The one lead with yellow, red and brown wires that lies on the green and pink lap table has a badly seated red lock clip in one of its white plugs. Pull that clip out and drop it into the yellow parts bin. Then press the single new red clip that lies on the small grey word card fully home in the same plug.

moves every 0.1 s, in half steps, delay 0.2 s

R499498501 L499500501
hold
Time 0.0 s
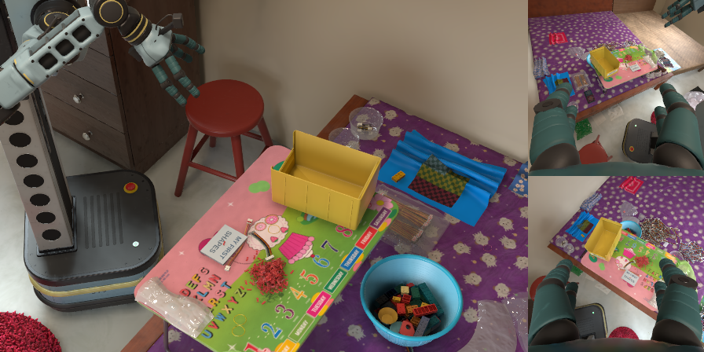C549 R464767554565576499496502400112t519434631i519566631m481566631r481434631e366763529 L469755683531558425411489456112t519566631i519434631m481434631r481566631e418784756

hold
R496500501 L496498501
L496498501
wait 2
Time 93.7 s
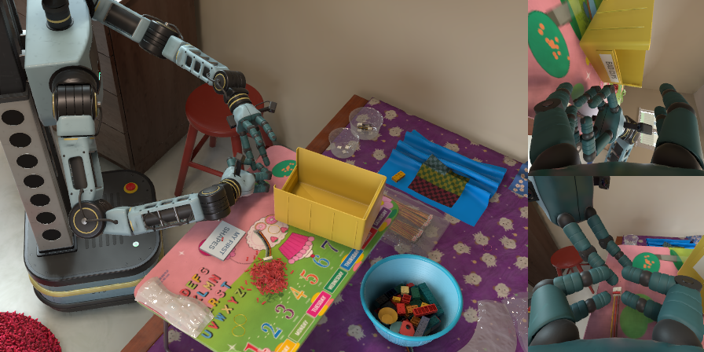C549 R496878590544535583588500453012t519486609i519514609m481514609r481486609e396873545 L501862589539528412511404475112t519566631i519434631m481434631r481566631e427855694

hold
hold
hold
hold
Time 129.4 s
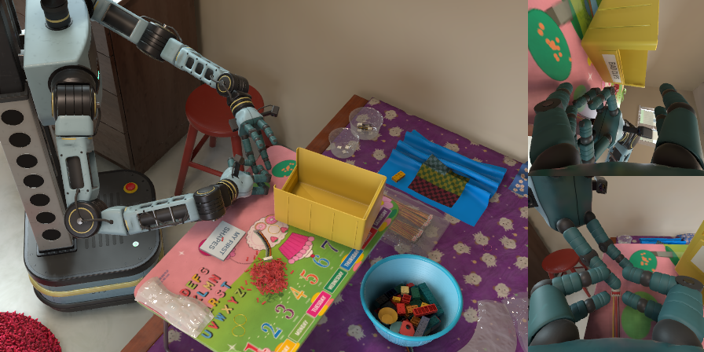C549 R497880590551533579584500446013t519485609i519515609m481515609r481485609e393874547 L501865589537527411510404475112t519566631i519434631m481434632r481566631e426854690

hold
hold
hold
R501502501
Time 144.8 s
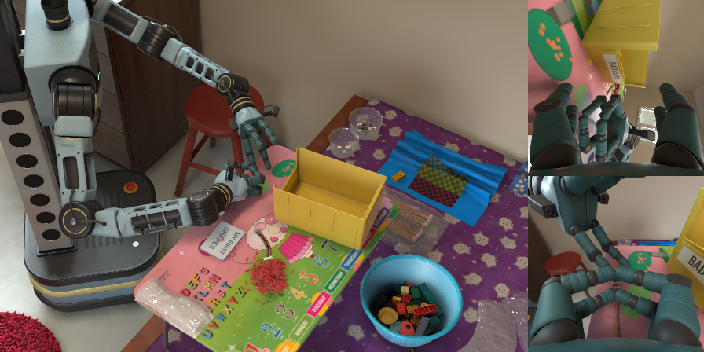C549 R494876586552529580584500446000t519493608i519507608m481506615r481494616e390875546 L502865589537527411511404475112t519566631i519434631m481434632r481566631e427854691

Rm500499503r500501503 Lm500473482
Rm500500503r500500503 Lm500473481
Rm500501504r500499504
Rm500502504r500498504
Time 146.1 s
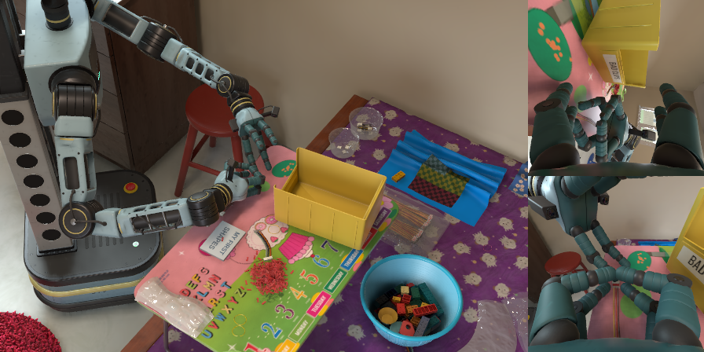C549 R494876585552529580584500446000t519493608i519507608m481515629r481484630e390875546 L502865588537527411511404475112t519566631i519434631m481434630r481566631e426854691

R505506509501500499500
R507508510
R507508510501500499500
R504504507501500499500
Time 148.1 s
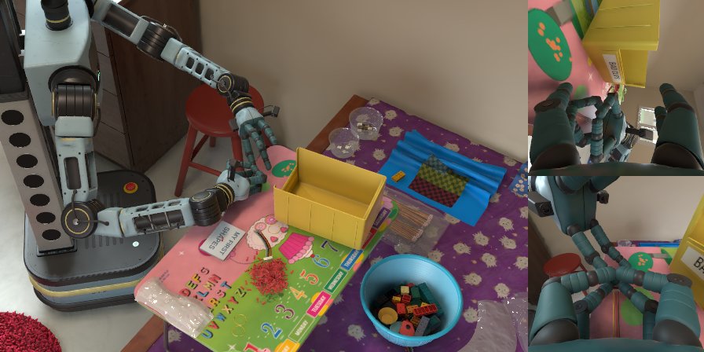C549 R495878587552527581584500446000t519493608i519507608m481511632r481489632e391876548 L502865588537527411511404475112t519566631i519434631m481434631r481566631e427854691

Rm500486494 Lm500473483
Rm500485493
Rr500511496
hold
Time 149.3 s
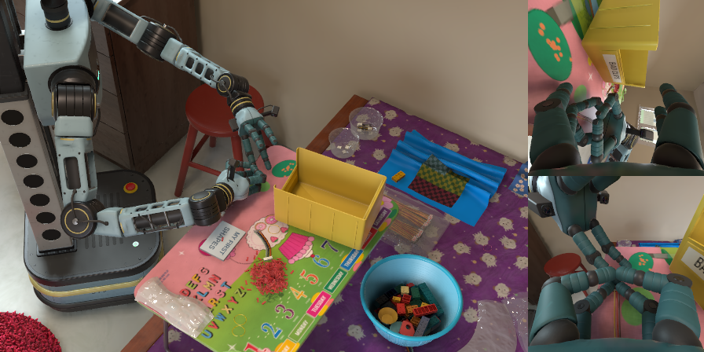C549 R495877587552528581584500446000t519493608i519507608m481507630r481490632e391876548 L501865589537527411510404475112t519566631i519434631m481434632r481566631e427854691

Rm500498502 Lm500473482
Rm500497501
Lm500473482
Rm500497499 Lm500473482
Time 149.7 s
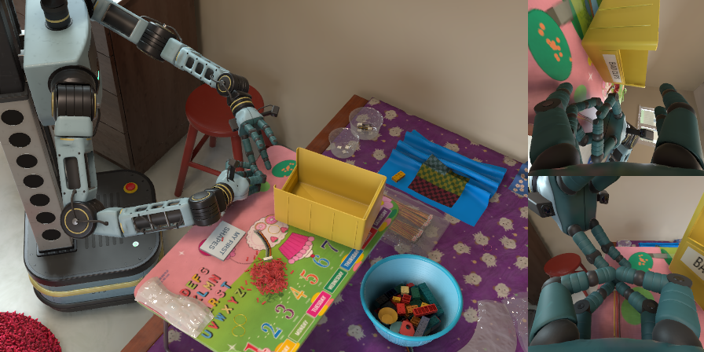C549 R495877587552528581584500446000t519493608i519507608m481507631r481490632e391876547 L501865589537527411510404475112t519566631i519434631m481434632r481566631e427854691

Rm500497498 Lm500473481
Rm500497497
Rm500499497 L501512501
hold
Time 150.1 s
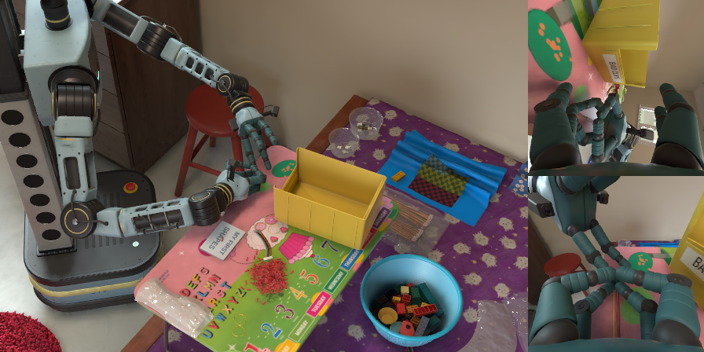C549 R495877587552528581584500446000t519493608i519507608m481506631r481490632e391876547 L501865589537527411510404475112t519566631i519434631m481435632r481566631e427854691

Lm500472483
Rm500498499 L501510504e504496504
Rm500497500
Rm500496501 L501510504
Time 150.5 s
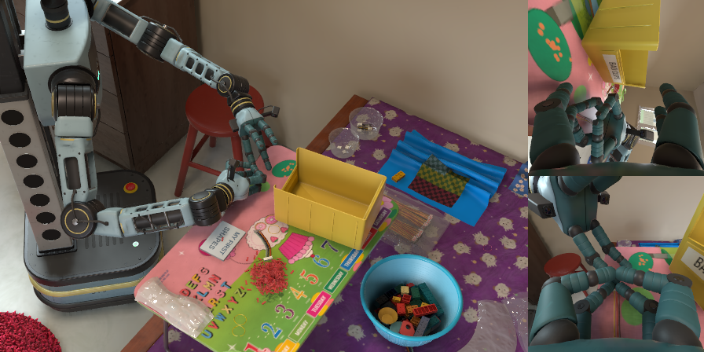C549 R495877587552528581584500446000t519493608i519507608m481507629r481490632e391876547 L502865588537527411511404476112t519566631i519434631m481434630r481566631e427854690

Rm500494501 Lm500473484
Rm500494500
hold
R503502503i500499500m500529501r500479500
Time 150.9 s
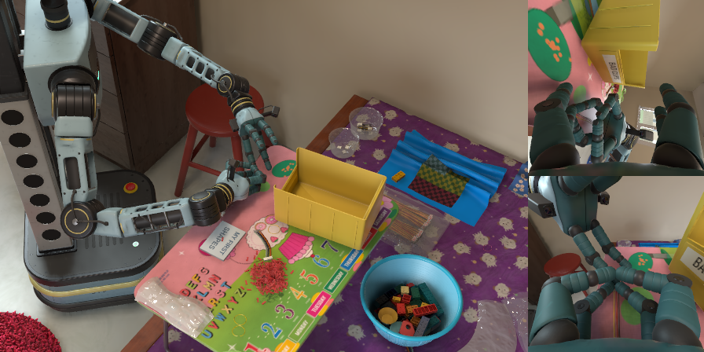C549 R495877587552528581584500446000t519493608i519507608m481506631r481490632e391875547 L502865588537527411511404476112t519566631i519434631m481433630r481566631e427853691

R501500501m500533500r500471499
R500496500r500473499
R499490499t500494500i500505500 Lm500474484
R496490498i500505499
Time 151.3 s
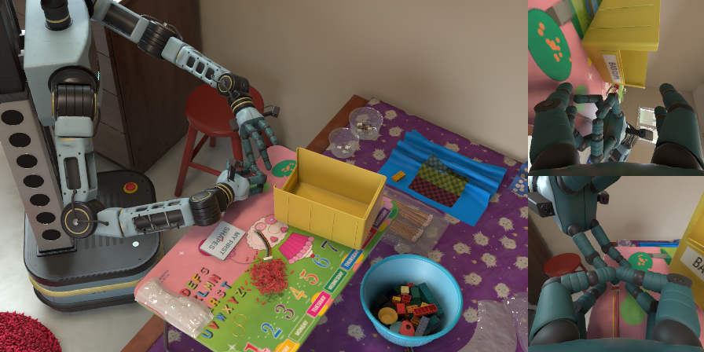C549 R495877587552528581584500446000t519493608i519507608m481532632r481469632e391875547 L502865588536527411511404476112t519566631i519434631m481434630r481566631e427853691

Rt500493501i500507501m500498486r500502486 Lm500474485
Ri500505501m500491482r500509482
Rm500491483r500509483 Lm500475485
Rm500492487r500507487
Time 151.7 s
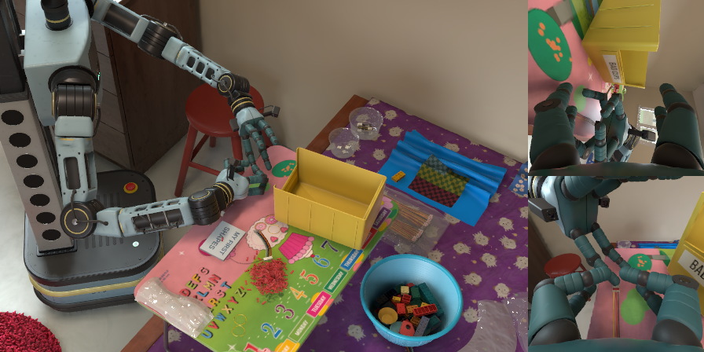C549 R494876587552527581584500446009t519487609i519512608m481536627r481464627e391875547 L502865588536527411511404476112t519566631i519434631m481434631r481566631e427853691

Rm500493492r500507492
Rm500492495r500507495
Rm500491498r500509498
Rm500491499r500509499
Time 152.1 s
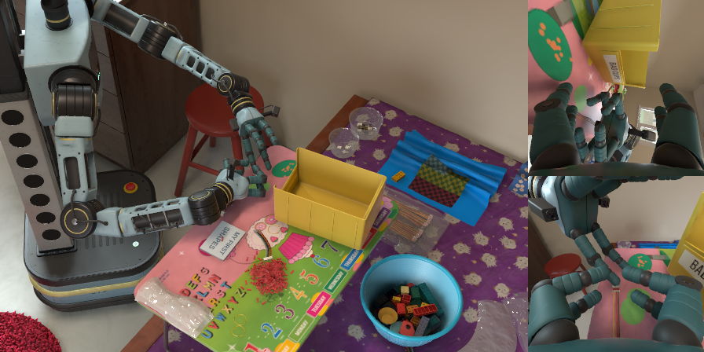C549 R494876587552527581584500446013t519486609i519514609m481526611r481474611e391875547 L502865589536527411511404475112t519566631i519434631m481434631r481566631e427853691

Rm500494499r500506499
R503502503499500501500m500499499r500501499
R503502506494500503500m500497500r500503500 L501508504
R505504509491500505500m500498500 L503508506
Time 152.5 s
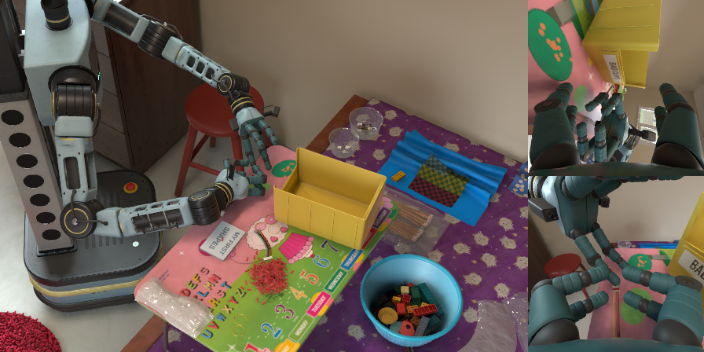C549 R494876587552528581584500446013t519486609i519514609m481517609r481483609e391875547 L502865588536527411511404475112t519566631i519434631m481434631r481566631e427853691

R505504509491500505500 L504508504
R507504510491500505500
R507504510491500505500 L503508506
R505506512490500507500 L503508506
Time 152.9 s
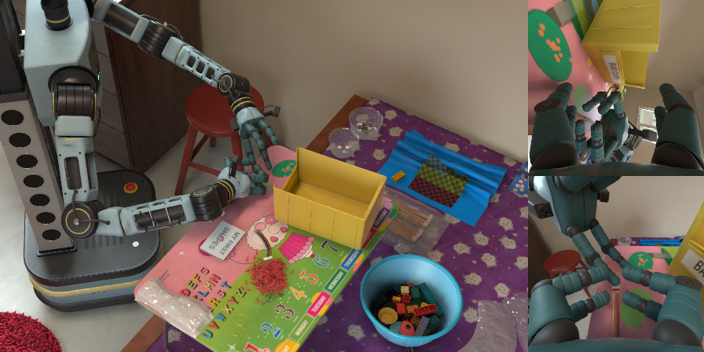C549 R495877588551532579584500446013t519486609i519514609m481515609r481485609e392874546 L502865589536527411512404475112t519566631i519434631m481433631r481566631e427853691

R505506512490500507500
R502504509491500505500
L500510503m500476486
R501500501
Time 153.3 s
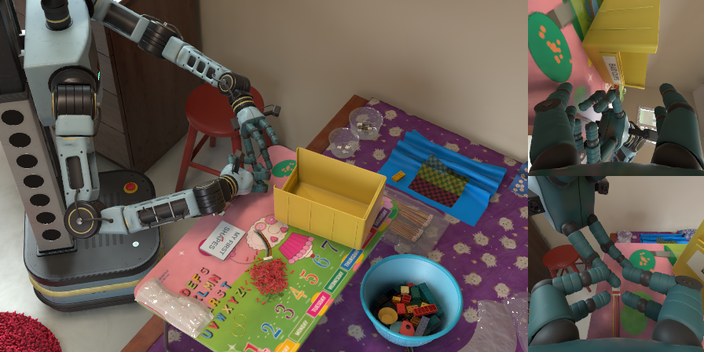C549 R497878590550540577584500446013t519486609i519514609m481515609r481485609e394871544 L502864589536527411512404476112t519566631i519434631m481433631r481566631e427853691

L497512503m500477486
hold
hold
Lm500476485
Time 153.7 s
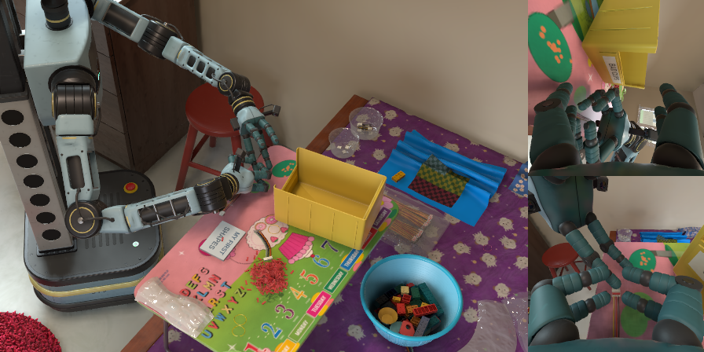C549 R497878590550540577584500446013t519486609i519514609m481515609r481486609e395871543 L502865589536527411511404475112t519566631i519434631m481434632r481566631e427853691

hold
hold
R501502504
R503504506
R504504507
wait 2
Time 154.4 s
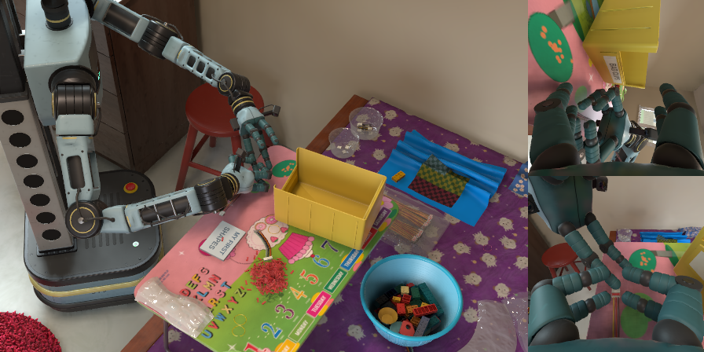C549 R497879591550540577584500446013t519486609i519514609m481515609r481486609e395871544 L502865589536527411511404475112t519566631i519434631m481434631r481566631e427853691

R499500501 Lm500476485
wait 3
Rt500505500i500495500m500495500r500505500 Lm500475485
hold
Rt500505500i500495500r500505500
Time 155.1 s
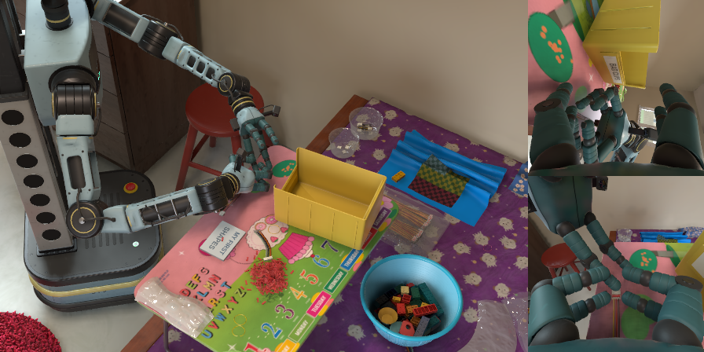C549 R497879591550540577584500446013t519486609i519514609m481515609r481486609e395871544 L502865589536527411511404475112t519566631i519434631m481434631r481566631e427853691

Rt500505500i500495500m500495500r500505500
Rt500505500i500495500m500495500r500505500
Rt500505500i500495500m500495500r500505500 Lm500475486
Rt500500499i500499500m500499500r500501499
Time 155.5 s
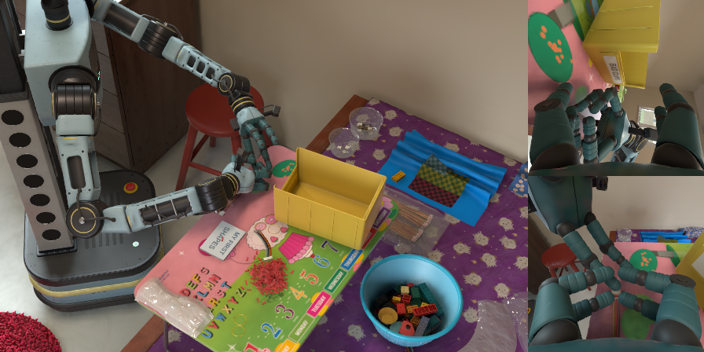C549 R497879591550540577584500446000t519492609i519509609m481509609r481491609e395871544 L502865589536527411511404475112t519566631i519434631m481434631r481566631e427853691

Rt500501498i500498498m500498498r500503497
hold
Rt500501499
hold
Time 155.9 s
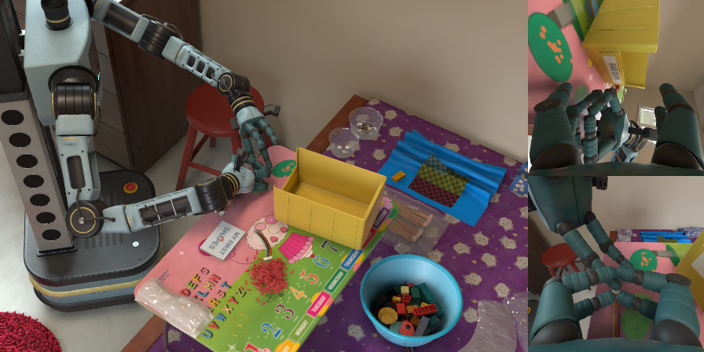C549 R497879591550541577584500446000t519493609i519507610m481509610r481492610e395871544 L502865589536527411511404475112t519566631i519434631m481434632r481566631e427853691

Lm500476484
R501500501
R503500503
R501500504 Lm500475484
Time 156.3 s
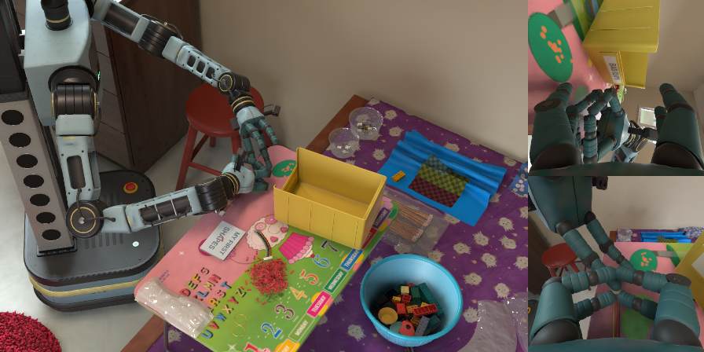C549 R497879591550540577584500446000t519493609i519507609m481509609r481492610e395871544 L502865589536527411511404475112t519566631i519434631m481434632r481566631e427853691

R503500506
hold
L499510501
Rt500501499m500498499
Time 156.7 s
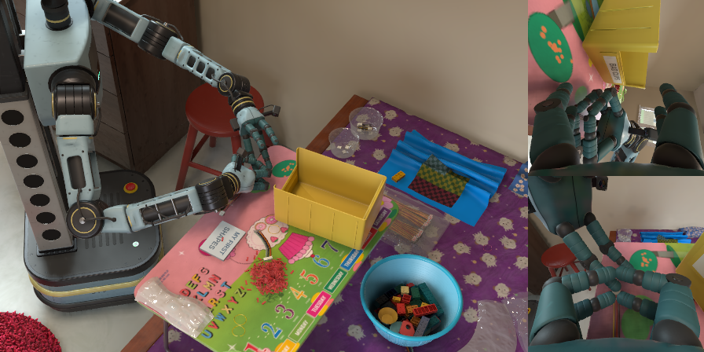C549 R498879592550541577584500446000t519493609i519507609m481508609r481492609e395871544 L502865589537527411511404475112t519566631i519434631m481434630r481566631e427853691

hold
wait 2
Lm500475486
hold
hold
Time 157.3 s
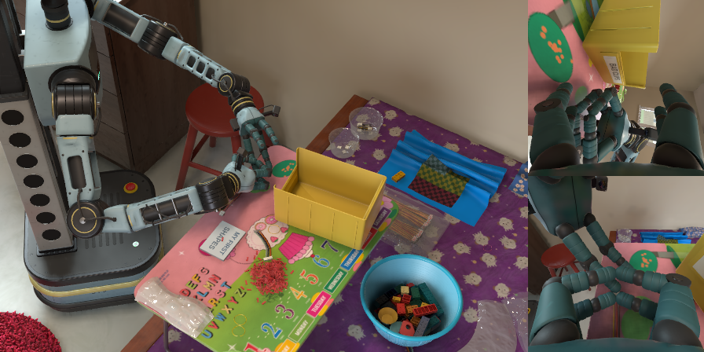C549 R498879592550541577584500446000t519494608i519507609m481507608r481493608e396871544 L502865589537527411511404475112t519566631i519434631m481434631r481566631e427853691

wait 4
R500502500
R499502499
R497502497
R497502497
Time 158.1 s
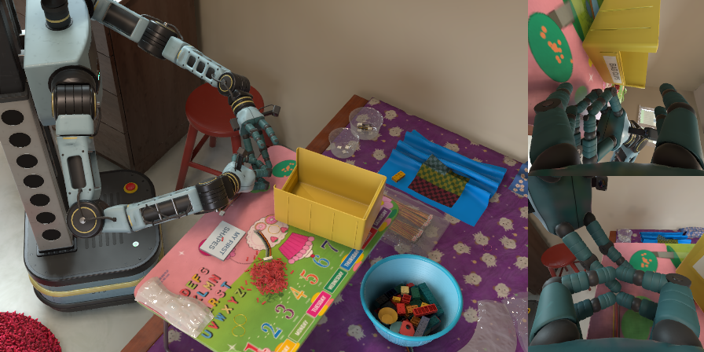C549 R498879592550541577584500446000t519494608i519507609m481507608r481493608e396871544 L502865589536527411511404475112t519566631i519434631m481434631r481566631e427853691

R497502497
hold
Rr500502499
hold
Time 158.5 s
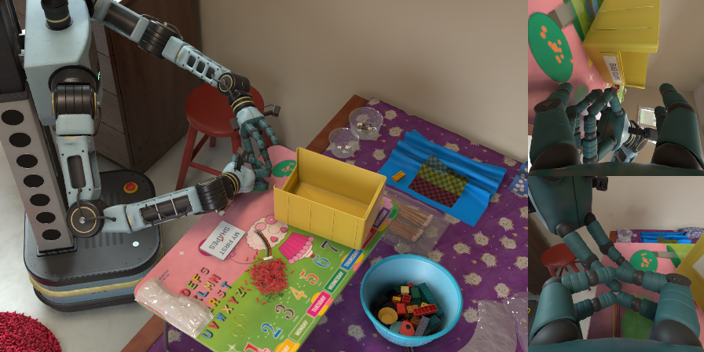C549 R497879591550540577584500446000t519494608i519507609m481508609r481493609e395871544 L502865589536527411511404475112t519566631i519434631m481434631r481566631e427853691

hold
R500500500
R501500501
hold
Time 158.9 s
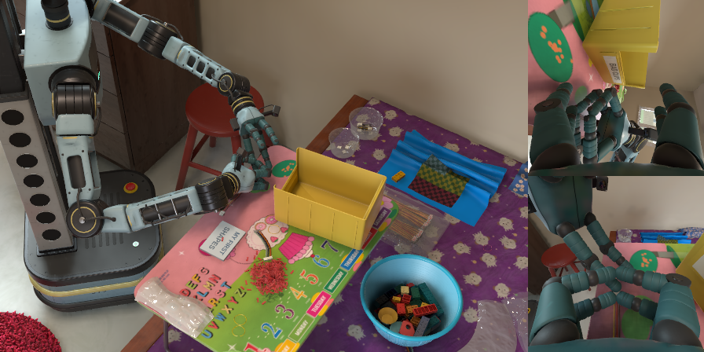C549 R497879591550540577584500446000t519494608i519507609m481508609r481493609e395871544 L502865589536527411511404475112t519566631i519434631m481434631r481566631e427853691

hold
hold
R500500500t500499500i500501499m500500499r500500499
Rt500495500i500505500m500504500r500496500
Rt500492500i500507500m500507500r500493500
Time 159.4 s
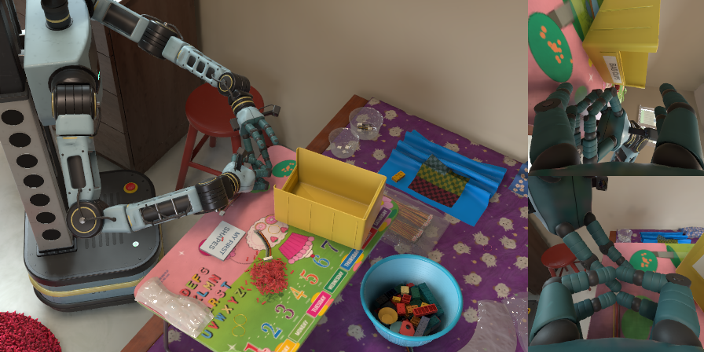C549 R497879592550541577584500446000t519494608i519507609m481508609r481493609e395871544 L502865589536527411511404475112t519566631i519434631m481434631r481566631e427853691

Rt500493501i500507501r500493501 Lm500475484
hold
hold
Ri500501500r500499500
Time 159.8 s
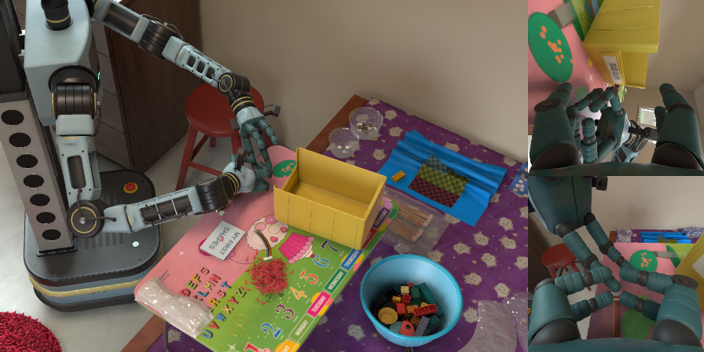C549 R498879591550540577584500446011t519486609i519513609m481513609r481487609e396871544 L502865589536527411511404475112t519566631i519434631m481434631r481566631e427853691

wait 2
R499500501496500504500
R500502503491500505500 Lm500474486
R501502501488500508500
R501502501490500507500 Lm500475486
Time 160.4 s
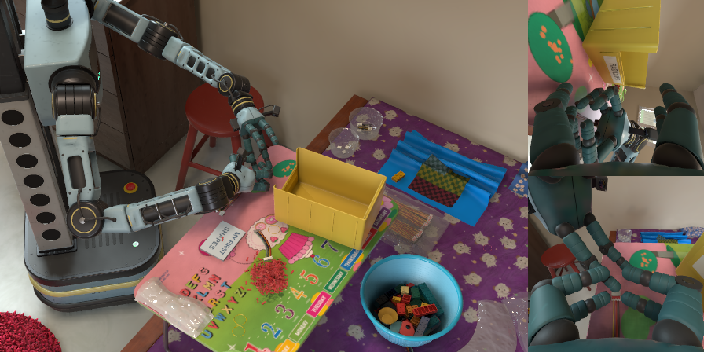C549 R498879591549542576584500446013t519485609i519515609m481515609r481485609e396870543 L502865589536527411511404475112t519566631i519434631m481434630r481566631e427853691

R500500500493500504500
hold
hold
Rt500505500i500495500m500495501r500505500
